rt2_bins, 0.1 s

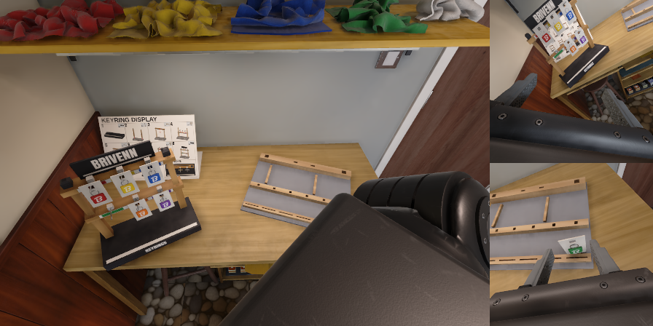R 161 -612 117, 46 -61 -64, -80 -60 0, 61. L 341 137 268, 75 -59 -30, -59 -40 -70, 110. Base. Head -45 46. Camera 107 -58 825, 49 -49 -72, -71 -71 0

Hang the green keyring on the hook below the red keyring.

0 128 128 128 128 128 128 113 128 128 128 128 128 128 0 128 128 128 128 128
